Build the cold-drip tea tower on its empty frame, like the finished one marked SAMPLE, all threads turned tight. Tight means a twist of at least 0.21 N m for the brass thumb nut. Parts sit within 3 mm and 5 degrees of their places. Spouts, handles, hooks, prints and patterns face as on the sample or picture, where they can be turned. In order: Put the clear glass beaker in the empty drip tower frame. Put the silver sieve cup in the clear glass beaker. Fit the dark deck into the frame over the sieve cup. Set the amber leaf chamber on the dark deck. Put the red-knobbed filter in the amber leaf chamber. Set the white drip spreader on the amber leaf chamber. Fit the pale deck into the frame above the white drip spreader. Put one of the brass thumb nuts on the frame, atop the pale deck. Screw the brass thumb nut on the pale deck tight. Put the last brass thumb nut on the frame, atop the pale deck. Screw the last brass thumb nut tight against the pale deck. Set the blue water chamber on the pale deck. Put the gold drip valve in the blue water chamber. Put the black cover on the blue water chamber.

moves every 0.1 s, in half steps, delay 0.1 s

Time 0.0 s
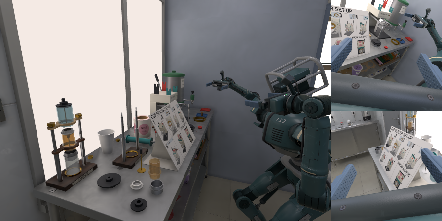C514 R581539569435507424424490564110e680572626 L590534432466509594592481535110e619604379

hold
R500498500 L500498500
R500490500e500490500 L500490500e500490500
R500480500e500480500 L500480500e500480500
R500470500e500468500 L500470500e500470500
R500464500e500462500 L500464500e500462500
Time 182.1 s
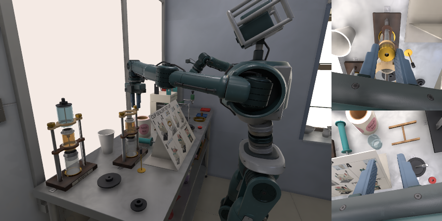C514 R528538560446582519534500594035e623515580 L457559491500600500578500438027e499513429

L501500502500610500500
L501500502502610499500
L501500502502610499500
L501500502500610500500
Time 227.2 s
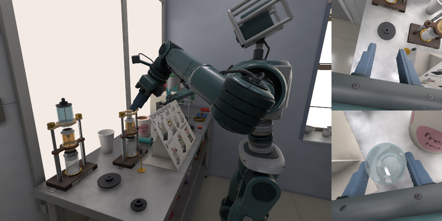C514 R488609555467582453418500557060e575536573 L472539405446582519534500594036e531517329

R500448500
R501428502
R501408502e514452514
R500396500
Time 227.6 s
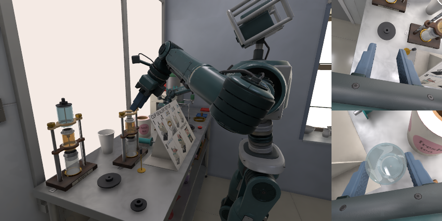C514 R488597555467582453418500557060e577532575 L472539405446582519534500594036e531517329

R498392496
R494394492500502500500
R487400475500506500500
R477406455500508500500
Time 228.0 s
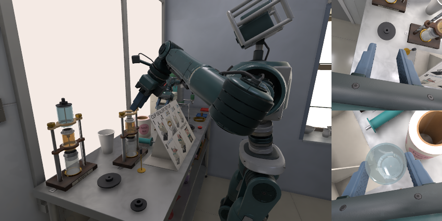C514 R487572553466582453419500559060e580520576 L472539405446582519534500594036e531518329

R469414441500512500500
R466422434500514500500e474454485
R465428428500516500500
R463434422500516500500
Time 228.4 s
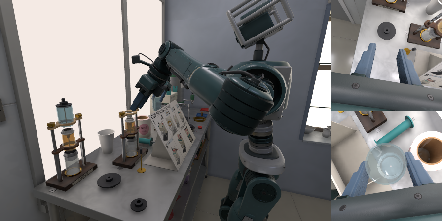C514 R480555539462582457425500566060e575511573 L472539405446582519534500594036e531518329

R461440421500516500500 L500500500
R460442419499516503500
R459446417499516503500
R458450416500516500500
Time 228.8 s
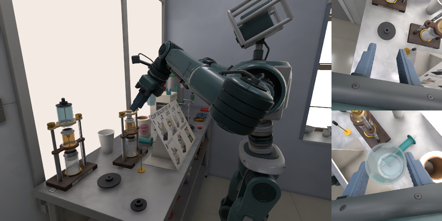C514 R473544524458582461432500574060e569505569 L472539405446582519534500594036e531518329

R457452412500516500500e451454445
R457456412500516500500e452454438
R457460412500516500500
R456466410500516500500
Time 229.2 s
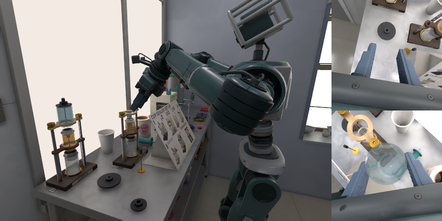C514 R462534503453582467442500582060e555494553 L472539405446582519534500594036e531518329

R455472408501516502500
R454478406499516503500
R456488406499514503500
R457502407500514500500
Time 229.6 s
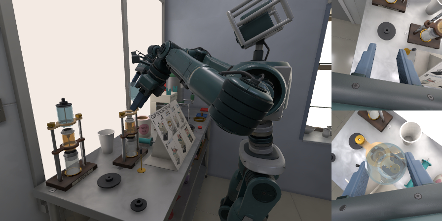C514 R454529486450582472451500587060e548490541 L472539405446582519534500594036e531518329

R463524422500510500500
R471542441500508500500
R485542469
R495532487
